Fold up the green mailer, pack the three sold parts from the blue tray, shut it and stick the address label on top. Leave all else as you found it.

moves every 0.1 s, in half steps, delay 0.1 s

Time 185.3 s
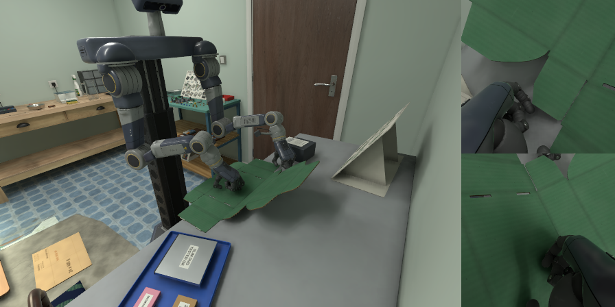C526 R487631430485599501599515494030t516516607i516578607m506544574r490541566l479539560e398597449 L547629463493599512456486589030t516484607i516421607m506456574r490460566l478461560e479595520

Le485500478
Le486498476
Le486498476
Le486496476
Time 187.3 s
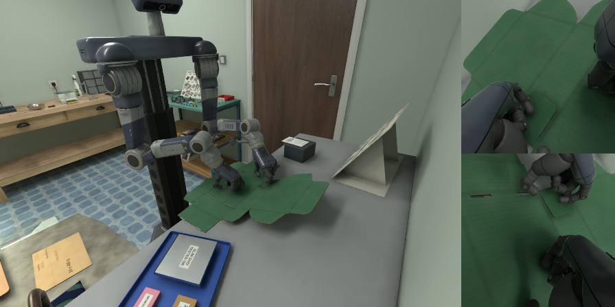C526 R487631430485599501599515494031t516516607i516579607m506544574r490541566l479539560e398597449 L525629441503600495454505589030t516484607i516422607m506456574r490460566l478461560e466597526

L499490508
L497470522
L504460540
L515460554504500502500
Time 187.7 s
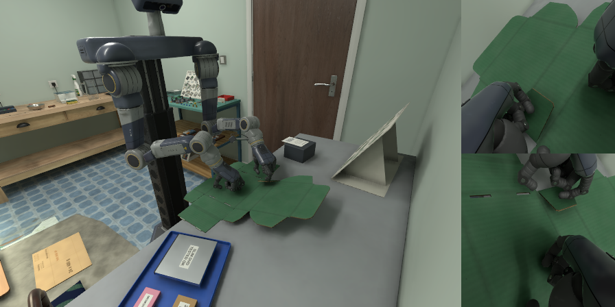C526 R487631430486599501599515494031t516516607i516578607m506544574r490541566l479539560e398597449 L525623446503600495454506589030t516484607i516421607m506456574r490460566l478461560e465597528

L523468558508500504500
L528472552508498504500
L520468535496494498500
R497516500i497514504 L502460516481490489500
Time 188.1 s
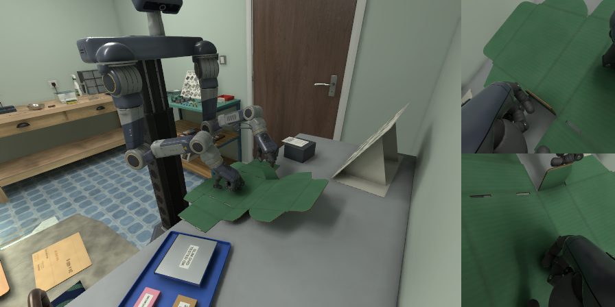C526 R488631430485599501599515494030t516516607i516578607m506544574r490541566l479539560e398597449 L529616457502600497452504588030t516484607i516421607m506456574r490460566l478461560e465597528

R497500500 L482468509479488486500
R498480497 L463482509481490489500
R502478493504490505500 L442500510485492491500
R504486492509476505500i500497499 L423516515488494492500e473472618
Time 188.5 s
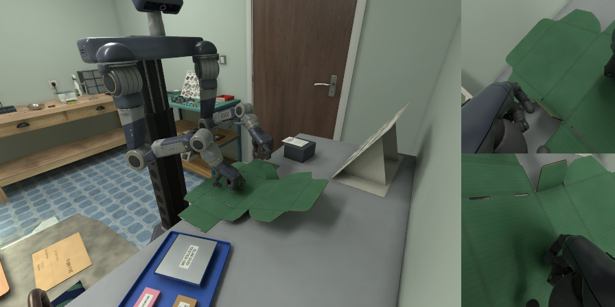C526 R488628429483599502599517498037t516516607i514592611m506544574r490541566l479539560e401597448 L522611458512598483447520582030t516484607i516421607m506456574r490460566l478461560e458595545

R504494489512470506500i502489497 L410524518488494492500
R504496486512470503500i502488497 L405526519488494492500
R506498485514468502500 L405526519489496493500
R508500484514468502500 L405526519489496493500
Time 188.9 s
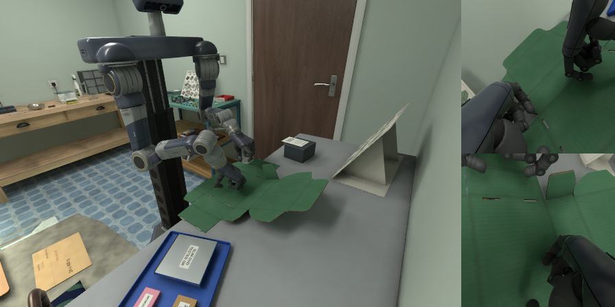C526 R489627427479598507595519523031t516516607i516579608m506544574r490541566l479539560e409596443 L502617462519595476445531578030t516484607i516421607m506456574r490460566l478461560e452586568

R509500485512470503500 L410528518489494493500
R507502489512472503500 L412526518489494493500
R504510492508480501500 L427518514491496495500
R501518494503490500500 L447512507493498498500
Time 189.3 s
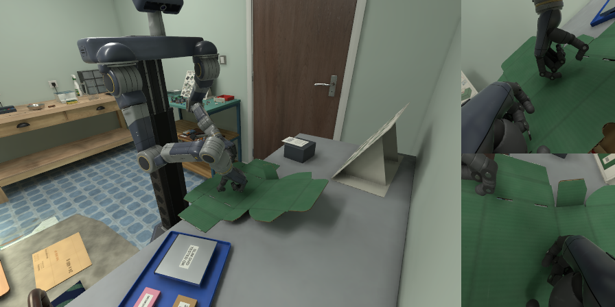C526 R491628424476596511588517544031t516516607i516579608m506544574r490541566l479539560e416595437 L484622466525592469444539573030t516484607i516421607m506456574r490460566l478461560e431573574

R500526497 L470508504496500498500e449470487
R502528499 Le479488493
R498520501
R496518501
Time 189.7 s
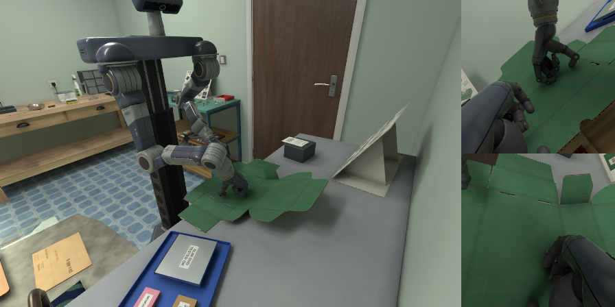C526 R491631424477597511588516545029t516516607i517576605m506544574r490541566l479539560e416595437 L480623466525591468444541572030t516484607i516421607m506456574r490460566l478461560e424569572

Ri499503503
Ri499504504
Ri498505504 L502502499
Ri498506504 L500520497
Ri498506505 L499542496
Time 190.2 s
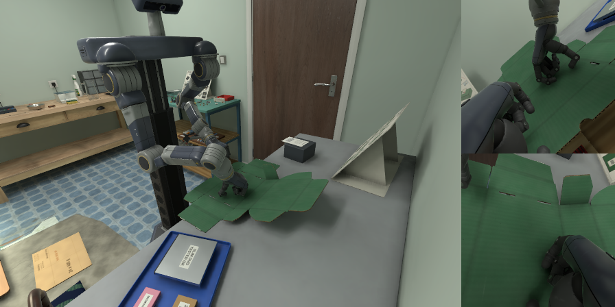C526 R491631424478597511588515545029t516516607i517575605m506544574r490541566l479539560e415595437 L480623466525591468444541572030t516484607i516421607m506456574r490460566l478461560e423569571

Ri498507505 L503548490
Ri498508505 L510542484
Ri498508505 L521516481
Ri498508505 L527486479
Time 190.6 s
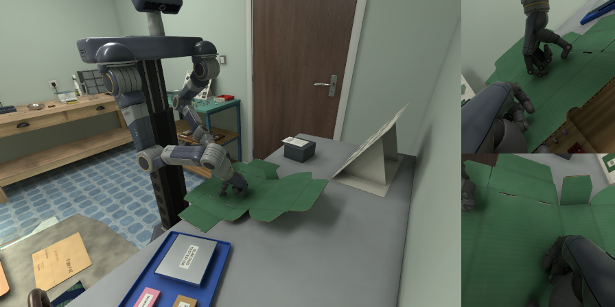C526 R491631424478597511588515545029t516516607i516576606m506544574r490541566l479539560e415595437 L482633464526591468444541572030t516484607i516421607m506456574r490460566l478461560e423573565

Ri498509505 L524462481
L519446485
Ri498510505 L522442480
R493520501 L530448474
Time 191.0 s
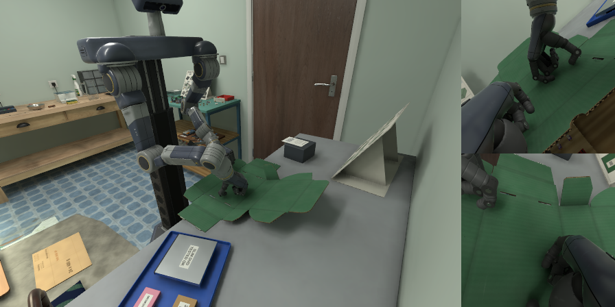C526 R492630424479597511588514545030t516516607i516576606m506544574r490541566l479539560e416595437 L486624460525591468444541572032t516486608i516421607m506456574r490460566l478461560e434579568

Ri497510505 L540458466
Ri497510505 L546470461t500497498
L549484459
L549500459t500496498
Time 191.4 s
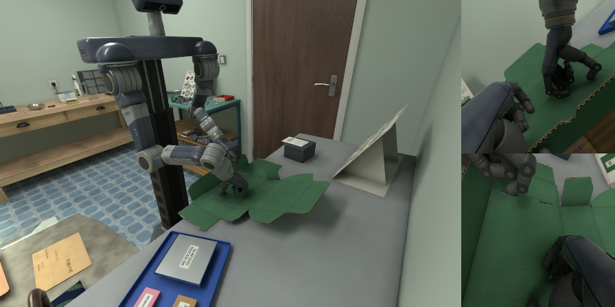C526 R492631423479597511588514545031t516516607i516579607m506544574r490541566l479539560e416595437 L495617453525591468444541572032t516486608i516421607m506456574r490460566l478461560e445587562

Ri498509505 L544512465
L535516473
L511504494
Ri498508505 L482488519500500500500
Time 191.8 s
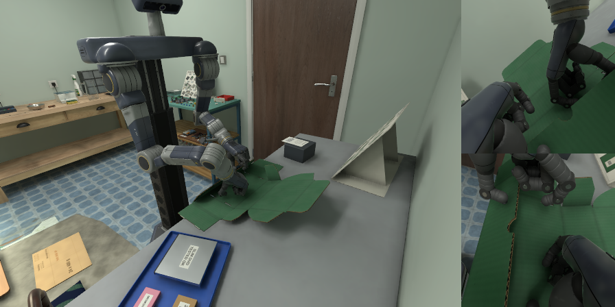C526 R492631423479597511588514545031t516516607i516579607m506544574r490541566l479539560e416595437 L502619447525591468444541572029t516483607i516421607m506456574r490460566l478461560e449591556

L462492543504504502500t499500500
L459506561509506505500t499501500
L483520572516510510500
L517528576521514514500t500502500
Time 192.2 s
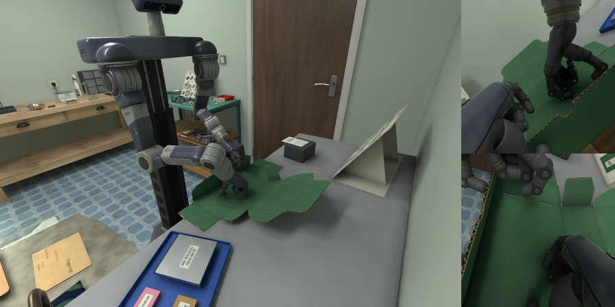C526 R492631423479597511588514545031t516516607i516579608m506544574r490541566l479539560e416595437 L495619457521593471445536576029t516483606i516421607m506456574r490460566l478461560e445584567

L541528575525516516500
Ri498508504 L551524571525516516500t500501500e555496525
Ri498508504 L545518556521514514500t500501500
L531512539515510509500
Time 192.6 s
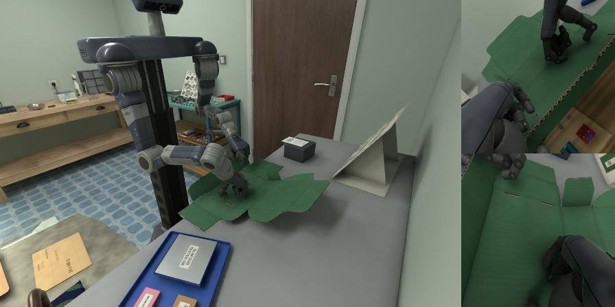C526 R492631423479597511588514545031t516516607i516579608m506544574r490541566l479539560e416595437 L503625474508599487452515587030t516484607i516421607m506456574r490460566l478461560e454583573

Ri498508504 L517506522508504504500
hold
hold
hold
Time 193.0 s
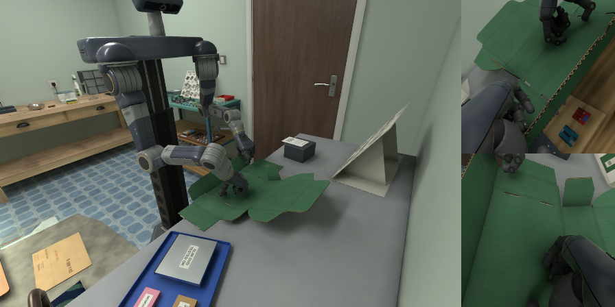C526 R492631423479597511588514545031t516516607i516579608m506544574r490541566l479539560e416595437 L506626478504600492455509589030t516484607i516421607m506456574r490460566l478461560e456583573

L517500486500506500500
L533496474500510500500
L530482461501508502500
L521472453
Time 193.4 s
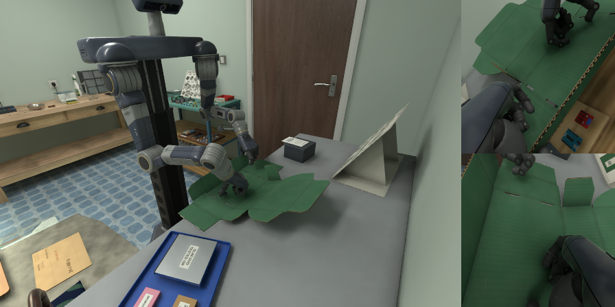C526 R492631424479597511588514545031t516516607i516579608m506544574r490541566l479539560e416595437 L512624473503600492459509591031t516485607i516421607m506456574r490460566l478461560e459588565

L505470445
L488474443499504498500
L472484448499516498500t501500500
L458494454500528500500
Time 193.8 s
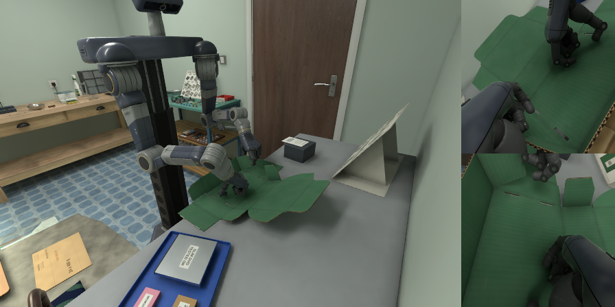C526 R492631423479597511588514545031t516516607i516579608m506544574r490541566l479539560e416595437 L510619462504600491465509593031t514485607i516421607m506456574r490460566l478461560e462594553

L447506465500532500500
L443514479500530500500t502499500
L447522494500518500500
L451526503
